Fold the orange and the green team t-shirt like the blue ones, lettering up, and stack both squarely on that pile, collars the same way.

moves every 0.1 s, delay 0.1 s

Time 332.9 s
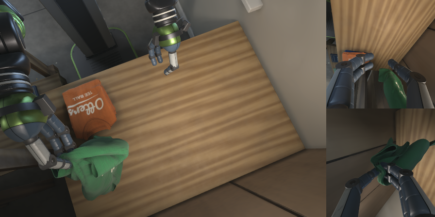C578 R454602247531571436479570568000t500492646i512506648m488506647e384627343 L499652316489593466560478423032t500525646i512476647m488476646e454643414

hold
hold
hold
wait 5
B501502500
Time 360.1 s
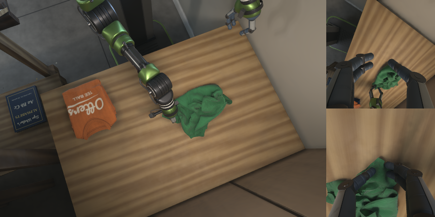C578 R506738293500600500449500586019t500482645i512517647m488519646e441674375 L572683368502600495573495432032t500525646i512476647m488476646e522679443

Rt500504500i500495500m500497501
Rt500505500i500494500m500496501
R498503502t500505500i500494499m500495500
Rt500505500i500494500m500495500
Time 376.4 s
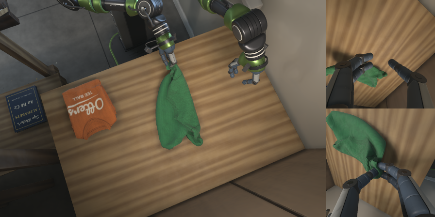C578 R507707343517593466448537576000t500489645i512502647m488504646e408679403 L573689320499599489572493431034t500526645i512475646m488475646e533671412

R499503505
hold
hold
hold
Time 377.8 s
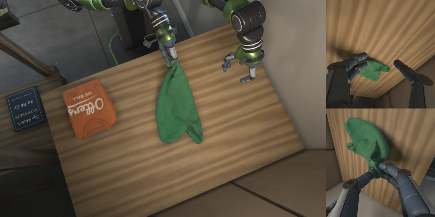C578 R507692340519590460449544574000t500489645i512502647m488504646e412679402 L569691326488597479571493430059t500539645i512462646m488463646e531675422

R501469491496500498500 L493503511494501507500
R501470491496501498500 L493503510494501507500
R501471490496501498500 L493503509494502506500
R501472490496501498500 L493503509493502506500
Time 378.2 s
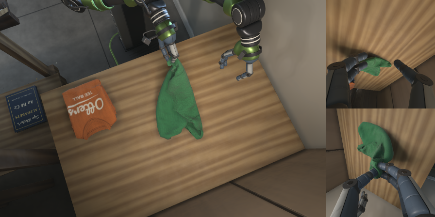C578 R508682336521588456450548572000t500489645i512502647m488504646e415679401 L567693329481594472570493429059t500539645i512462646m488463646e529677428

R501472489496500498500 L493503509493502506500
R501472488497500498500 L494502508493501506500
R501471487497500498500 L495503508494501506500
R501471485497501498500 L495502507494501506500
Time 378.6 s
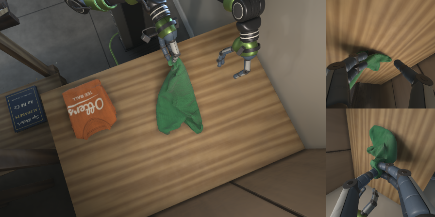C578 R508673332523585453452552571000t500489645i512502647m488504646e420679399 L565694331474590466569492428059t500539645i512462646m488463646e528678433

R502470483496501498500 L495502507494501507500
R502469482496501498500 L496501506493501507500
R502469481496501498500 L496502506493501506500
R502469480496501497500 L497502505493502506500
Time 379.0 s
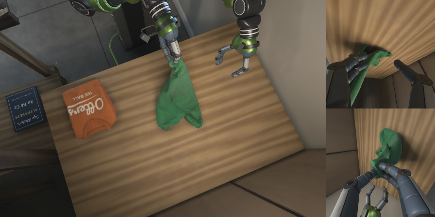C578 R509664327524583450453555569000t500489645i512502647m488504646e427679396 L563694333467586460569493428059t500539645i512462646m488463646e526678437

R502471480496501497500 L497501504494502506500
R502472481496501497500 L498501504494502506500
R501475482496501498500 L498501503494501506500
R501478485496501498500 L499501503494501506500
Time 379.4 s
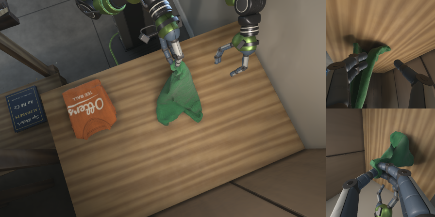C578 R510655320526580446456559567000t500489645i512502647m488504646e433678392 L562695334461580455568492427059t500539645i512462646m488463646e525679440

R500481487496501498500 L499500502494501506500
R500486491497500498500 L499500502495501504500
R500490493497500498500
R500494497498500498500
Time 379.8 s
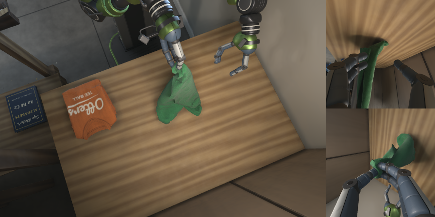C578 R511649316527578443458563565000t500489645i512502647m488504646e436678390 L562695334456575450568492427059t500539645i512462646m488463646e525679441

R499497499
hold
L500499501
hold
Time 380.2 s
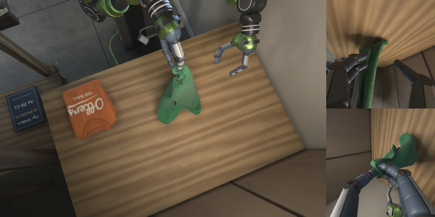C578 R511648315528577442458564565000t500489645i512502647m488504646e436678390 L562695334456574450568491427059t500539645i512462646m488463646e525679441

hold
hold
hold
hold
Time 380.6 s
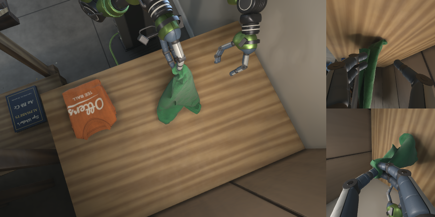C578 R511648315528576442459564565000t500489645i512502647m488504646e436678390 L562695334456574450568491427059t500539645i512462646m488463646e525679441

hold
hold
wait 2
L496502500501502501500t500495500i500505500m500505500
L493505499501503501500
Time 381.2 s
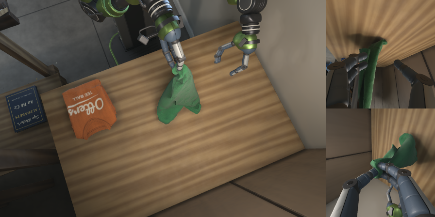C578 R511648315528576442458564565000t500489645i512502647m488504646e436678390 L562695334456574450568491427058t500538645i512463646m488463646e525679441

L490508498502505502500t500495500i500505500
L489509497502505502500i500502500
L488510497503506502500t500490498i500507499m500507499
L487511497503506502500t500496500i500503500m500503500
